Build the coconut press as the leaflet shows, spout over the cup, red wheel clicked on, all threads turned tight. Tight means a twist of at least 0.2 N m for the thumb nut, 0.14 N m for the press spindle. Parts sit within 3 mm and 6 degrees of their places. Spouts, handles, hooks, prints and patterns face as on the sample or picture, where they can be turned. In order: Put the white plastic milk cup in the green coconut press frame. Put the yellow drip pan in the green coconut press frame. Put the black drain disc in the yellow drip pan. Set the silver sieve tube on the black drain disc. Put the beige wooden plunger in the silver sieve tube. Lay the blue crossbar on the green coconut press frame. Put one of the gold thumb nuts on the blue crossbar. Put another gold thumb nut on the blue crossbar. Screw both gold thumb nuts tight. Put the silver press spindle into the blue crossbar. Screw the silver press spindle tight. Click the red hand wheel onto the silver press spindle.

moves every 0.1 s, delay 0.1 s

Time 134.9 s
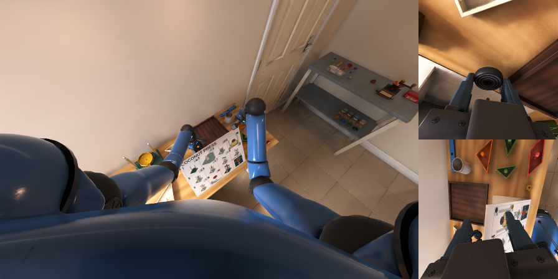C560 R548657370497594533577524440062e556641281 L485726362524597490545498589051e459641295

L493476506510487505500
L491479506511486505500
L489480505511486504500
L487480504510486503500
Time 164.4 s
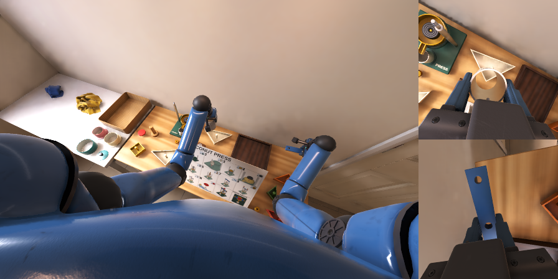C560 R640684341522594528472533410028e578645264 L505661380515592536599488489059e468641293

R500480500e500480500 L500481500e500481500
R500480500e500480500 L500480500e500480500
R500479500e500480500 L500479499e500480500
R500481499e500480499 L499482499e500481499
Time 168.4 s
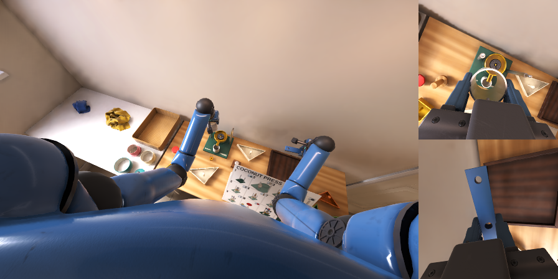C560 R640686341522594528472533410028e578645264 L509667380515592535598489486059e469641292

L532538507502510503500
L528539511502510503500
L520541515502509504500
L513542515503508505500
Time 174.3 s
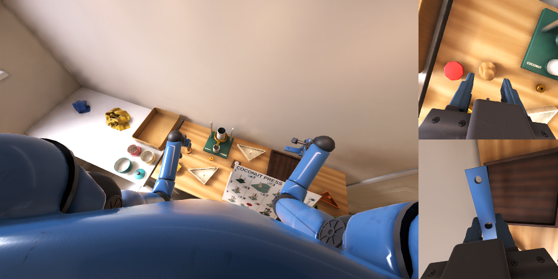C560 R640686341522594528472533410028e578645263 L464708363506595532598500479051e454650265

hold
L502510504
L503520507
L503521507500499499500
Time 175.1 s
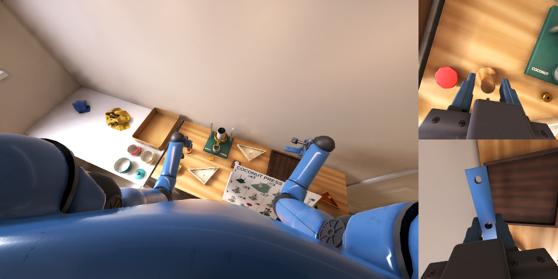C560 R641686341522594528472533410028e578645263 L466718366507595532598500480040e454649269

hold
hold
hold
L500499500500500500492
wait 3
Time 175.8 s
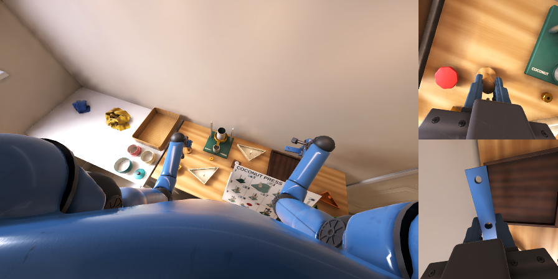C560 R641686341522594528472533410028e578645264 L466718366507595532598500480022e454649269

hold
L500500499
hold
L499499499
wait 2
L502488500
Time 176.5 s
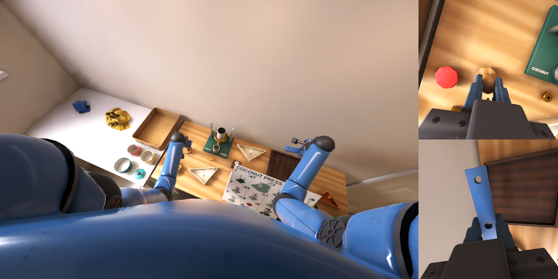C560 R641686341522594528472533410028e578645263 L466717366507595532598500480022e454649269

L505475501500501500500
L514467503500502500500
L524463505501503501500
L532463507501504501500
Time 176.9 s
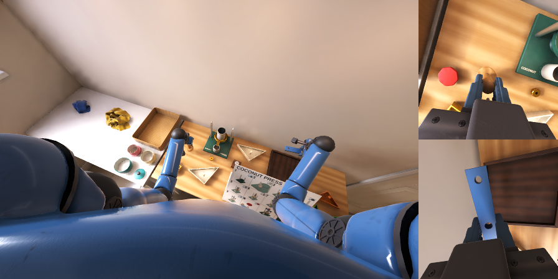C560 R641686341522594528472533410028e578645264 L470706367507595532598500478022e455649269

L536465508501505500500
L538467508501505499500
L538468508501505498500
L539469509501506498500
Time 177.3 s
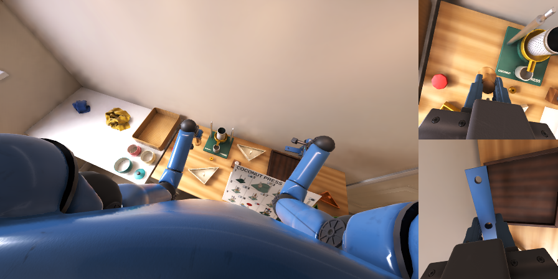C560 R640686341522594528472533410028e578645263 L486691371509594533596501471022e458648275

L540470510500506499500
L540472511500505499500
L541474513500505499500
L542478517499505500500
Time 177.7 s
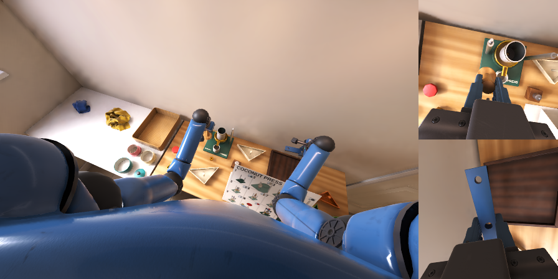C560 R641686341522594528472533410028e578645264 L504678376513594532593500463022e465645285

L541483520498505501500
L537493521498504501500
L532502520499503500500
L520510514500502500500
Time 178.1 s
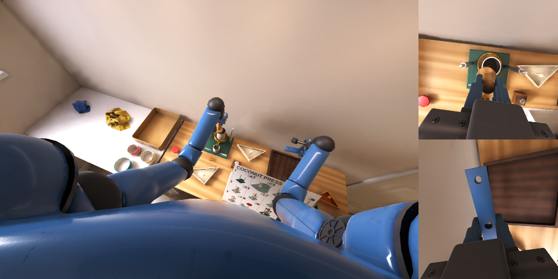C560 R640686341522594528472533410028e578645263 L522673385514595529590500457022e475637298

L508515506
L501510501
L499503499
hold
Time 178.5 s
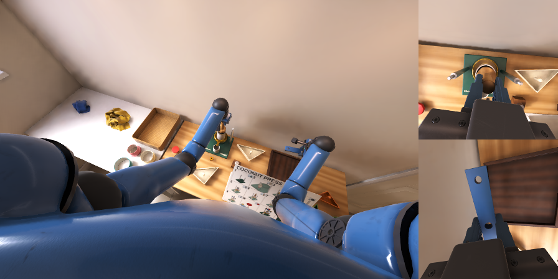C560 R640686341522594528472533410028e578645263 L526677388514595529590500456022e479634302

hold
L500501501
L500504502
L499505501
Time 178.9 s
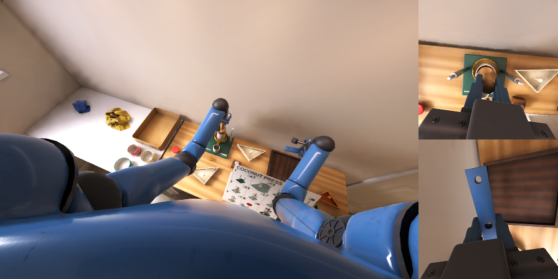C560 R640686341522594528472533410028e578645263 L526678388514595529590500456022e479634302

L499508499
L499515499
L500521500
L500524500
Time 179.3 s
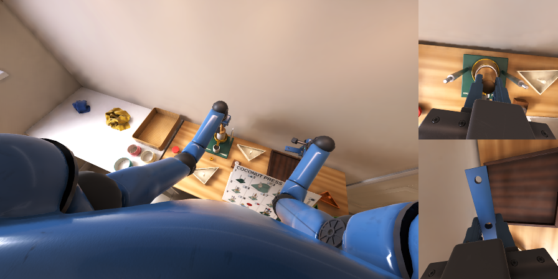C560 R641686341522594528472533410028e578645264 L526684388514595529590500456022e478634302

L500525499
L499525499
L499523500
L500514500
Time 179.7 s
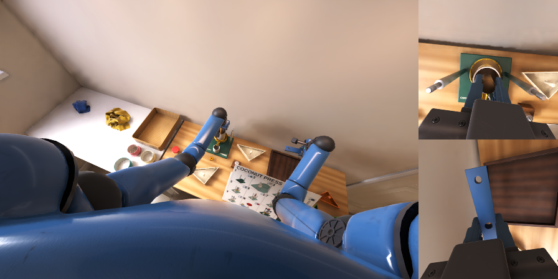C560 R640686341522594528472533410028e578645263 L525695388514595529590500456022e478634301

L500505499
L500501499
hold
hold
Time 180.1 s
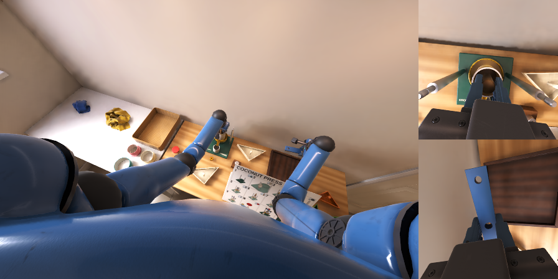C560 R640686341522594528472533410028e578645264 L526698388514595529590500456022e478634302

L500499500500501500514
hold
hold
hold
hold
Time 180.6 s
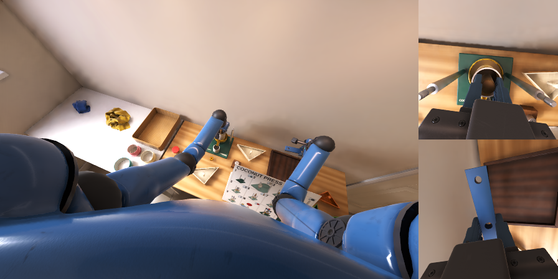C560 R640686341522594528472533410028e578645263 L526698388515595529589500455032e478634302

hold
R498498500 L499498500
R487497505 L499488500
R474495510499500501500 L499477498
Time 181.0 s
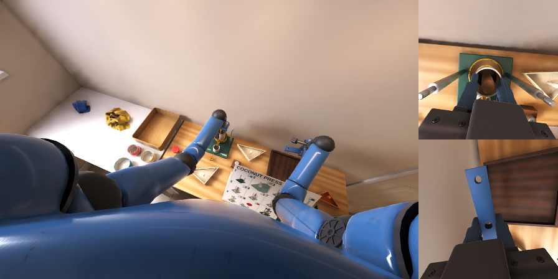C560 R639686341522594528472533410028e578645263 L525697388514595529589500455036e478634302

R462493515500500503500 L496475493499498500500
R454491519501500504500 L493481487498497499500
R450490520502500504500 L488496475497495499500
R450490521504499505500 L483512465496492499500
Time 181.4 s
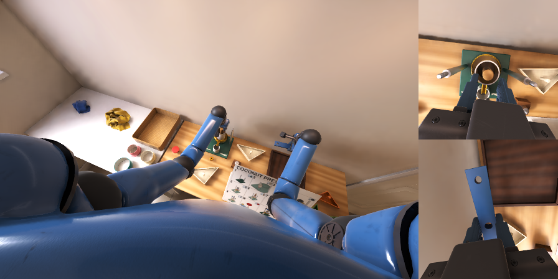C560 R622683349518594528470532410028e574646264 L523688384515595527591498458036e477636299

R450490520504499505500 L482524462496490498500
R451491520502500505500 L483530463496490498517
R451491520502500505500 L485535465495489499500
R451491521502499505500 L487537467493489500500
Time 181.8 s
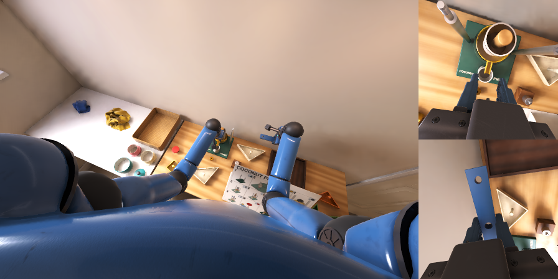C560 R600679358511594532468534411028e569646266 L516699368513596523596494473039e470644286

R451491521501499504500 L487537469490489502500
R451492521501500504500 L487538471488490505500
R451493520501500505500 L489539475488491506500
R450493521501500505500 L491539478488492506500
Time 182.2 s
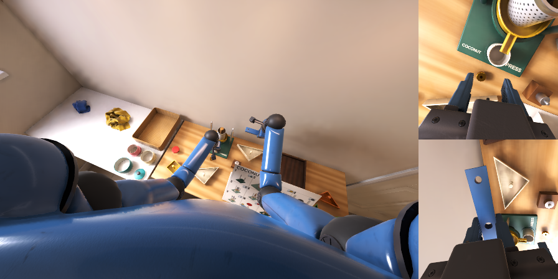C560 R578675367505594534467533412028e565645271 L510717354505599510599496490053e467646280

R450494521501500504500 L494532487492495504500
R451494520500500504500 L497524495497497502500
R451496519496500504500 L499512499499499500500
R452497518492500502500 L500503499
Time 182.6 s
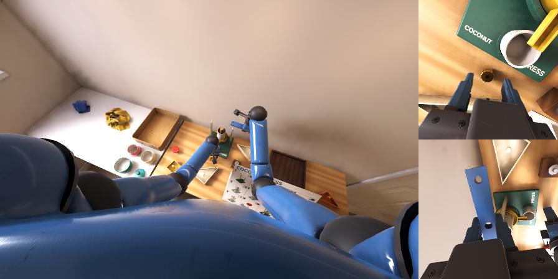C560 R555673376500594533464531412028e559642279 L508730349500600500600500498053e470644284

R455499517487500501500
R458501515484500500500
R462504514484500499500
R465507513486500499500
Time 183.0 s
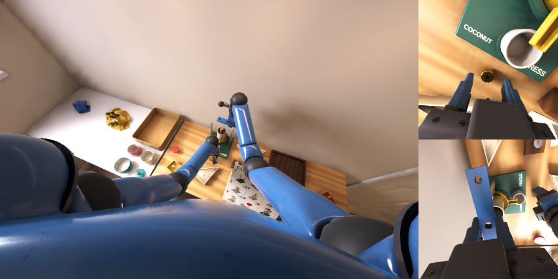C560 R535674383499599512464511407028e551631296 L508730349500600500600500497053e470644284

R474510509491500500500
R486513504496500501500
R495511500
R499504499500500500500
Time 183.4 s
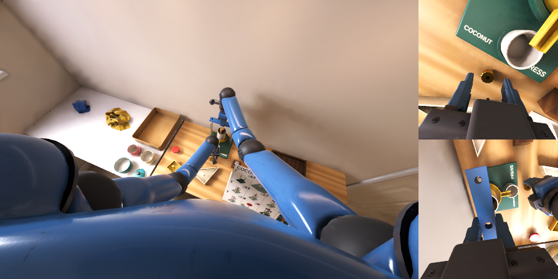C560 R526679387500600500464500407028e544617308 L509730349500600500600500497053e470644284

hold
hold
hold
hold
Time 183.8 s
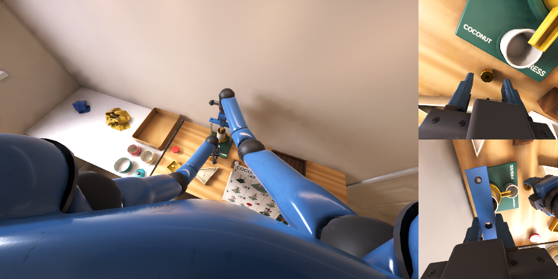C560 R525680387500600500464500407028e544617309 L508730349500600500600500497053e470644284

R500499500 L500500500
R499499500 L500500500
hold
R500499500
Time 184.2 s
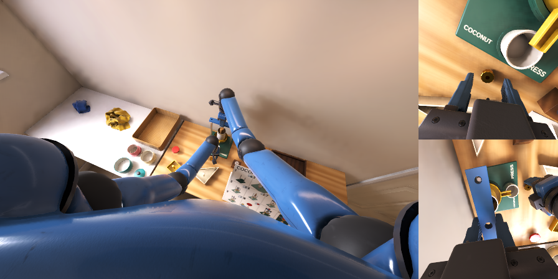C560 R525680387500600500464500407028e544617309 L508730349500600500600500497053e470644285

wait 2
R500501500 L500508501
R499502501 L499515501
L499515500
R500501500 L500512500500500500465
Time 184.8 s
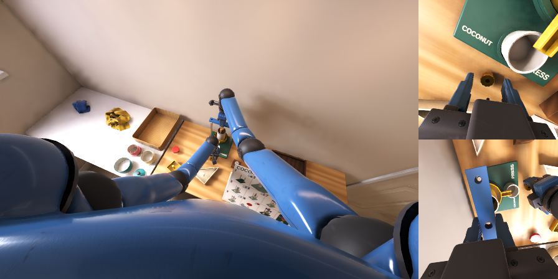C560 R525681387500600500464500407028e544616310 L508733350500600500600500497053e471643286

R500503500 L500507500
R500506499 L500502500
R500508499
R500510499
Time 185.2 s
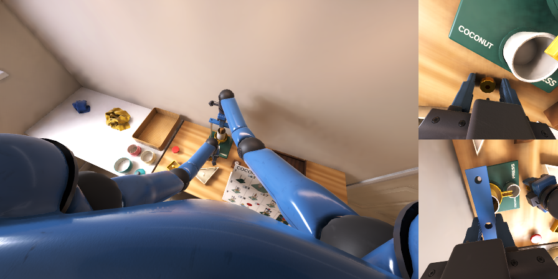C560 R525683387500600500464500407028e544616310 L508737350500600500600500497039e472642288

R500510500 L500500499
R500509500
R500506500 L500500499500500500492
R500503500
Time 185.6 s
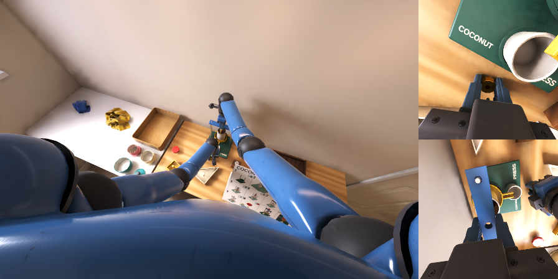C560 R525687387500600500464500407028e543615310 L508737350500600500600500497026e472642288

R500501500
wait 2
L500500500
R500500500500500500513
hold
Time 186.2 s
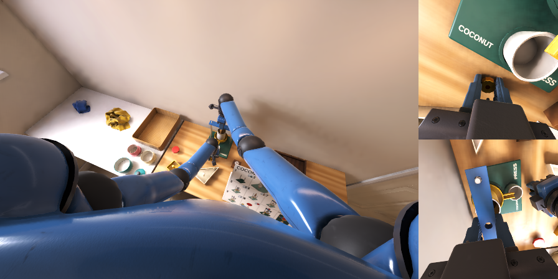C560 R525689387500600500464500407028e543614311 L508737350500600500600500497026e472642288

hold
hold
R500498499
R501488499
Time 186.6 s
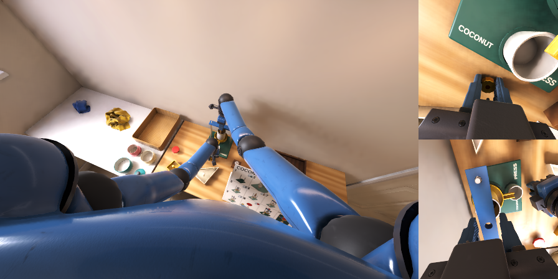C560 R525689388500600500464500407041e543614311 L508737350500600500600500497026e472642288

R503478498
R512475495504500501500
R522478491507500501500
R530484487511500501500
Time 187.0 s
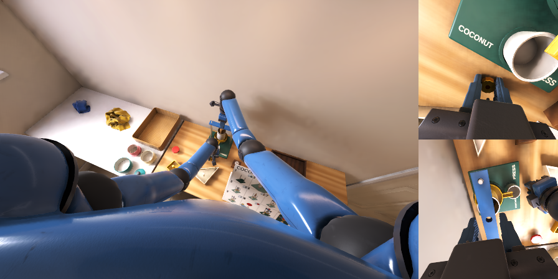C560 R528681387499600503464502407041e546620307 L508737350500600500600500497026e472642288

R535488485515500502500
R540490481516500501500
R543490480515500499500
R545491477511500498500
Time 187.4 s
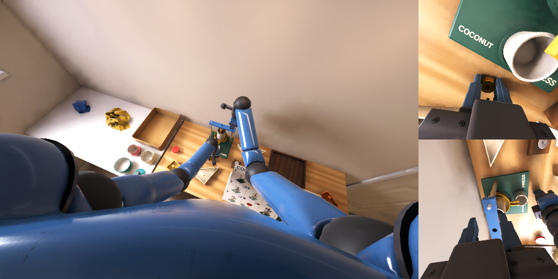C560 R543674380497597523464521409041e554636289 L508737350500600500600500497026e472642288

R547493475506500497500
R548494473501500496500
R548495472499500496500
R547495471499500496500
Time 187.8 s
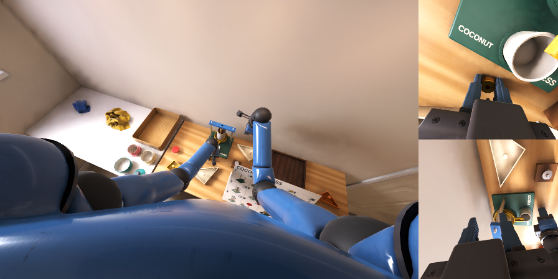C560 R563671369501594534465532412041e561643275 L508737350500600500600500497026e472642288

R547496470498500496500
R546496470498501496500
R546497469498501495500
R546498468497500495500
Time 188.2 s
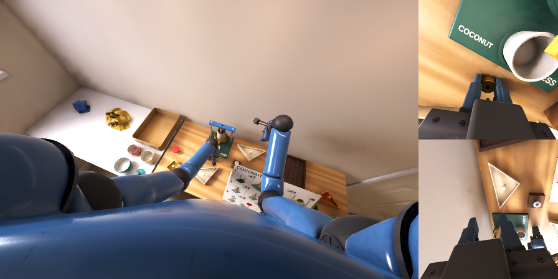C560 R584668356506594532467532411041e565646266 L508737350500600500600500497026e472642288

R545498467497500495500
R544498466497500496500
R544499466498501496513
R543500465497501495500
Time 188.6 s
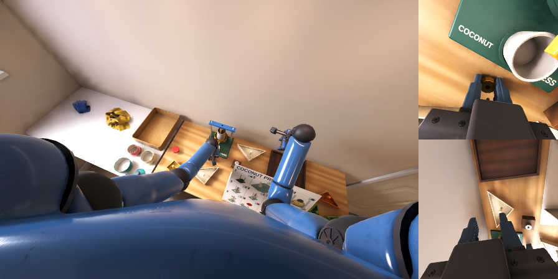C560 R604667341512595529469531410041e568648259 L508737350500600500600500497026e472642288

R542500464497500495500
R541501462496500496500
R540502461496500496500
R539503461496501496500
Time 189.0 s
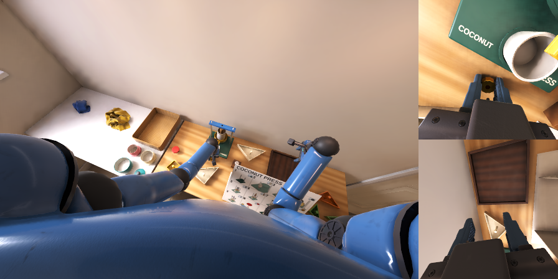C560 R623668325518595525470529409054e570648254 L508737350500600500600500497026e472642288

R537505459496501496500
R535507457496500496500
R533508456496500497500
R530511455496501497500
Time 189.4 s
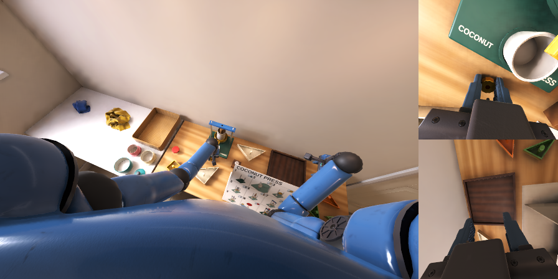C560 R640670307523595520472526408054e571649250 L508737350500600500600500497026e472642288

R526513454495501497500
R521516452495500497500
R518519451496500498500
R511524452496500498500
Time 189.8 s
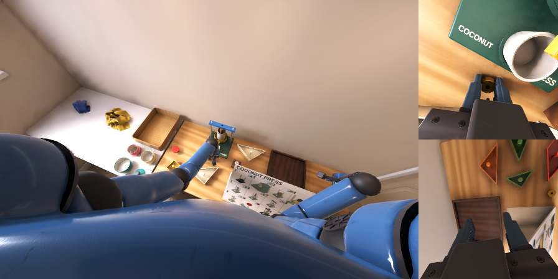C560 R651675286527595514472521406054e569649245 L508737350500600500600500497026e472642288

R504528453495500498500
R497531455495501499500
R492534458496501500500
R486537463496500502500
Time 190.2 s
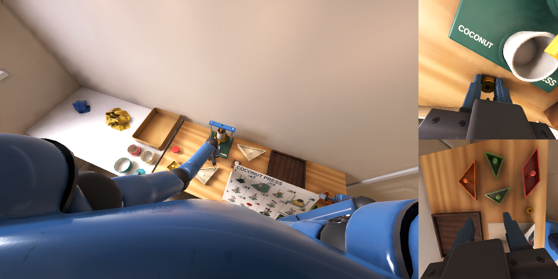C560 R654687265528596508472516405054e562650241 L508737350500600500600500497026e472642288

R481539467496500504500
R477542471496500508500
R475544475497500513500
R476546480497500515500
